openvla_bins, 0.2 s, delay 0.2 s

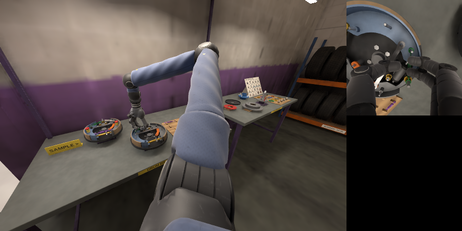R -246 98 855, 0 89 46, -87 -22 43, 12, tips 0 -18 158, 15 16 160, -15 16 160. Base. Head -76 27. Camera 577, 0 -89 -46

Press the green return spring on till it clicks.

128 133 130 128 128 128 21 128 128 128 128 128 128 128 129 128 128 128 128 128 128
